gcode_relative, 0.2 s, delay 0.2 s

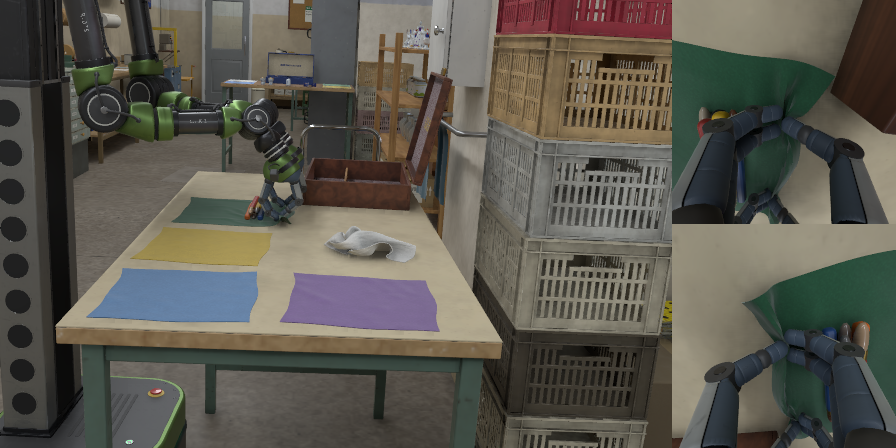R 519 -76 863, 0 0 -100, -100 6 0, 0, tips 0 -5 137, 12 9 141, -12 9 142. L 518 74 863, 0 0 -100, 100 5 0, 0, tips 0 6 138, 12 -10 142, -12 -10 142. Base. Camera 666 -1804 1286, -1 97 -25, 100 2 5

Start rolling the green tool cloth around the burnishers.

T1 G91 G1 X-0.6 Y0.2 Z-3.0 A0.0 B0.0 C0.0 S4.4
T1 M100 (thumb) 0.0 -1.7 1.5
T1 M100 (index) 0.0 1.9 1.4
T1 M100 (middle) 0.0 1.9 1.3
T2 G91 G1 X-0.8 Y-0.1 Z-1.2 A0.0 B0.0 C0.0 S7.0
T2 M100 (thumb) 0.0 1.1 0.8
T2 M100 (middle) 0.0 -1.1 0.3
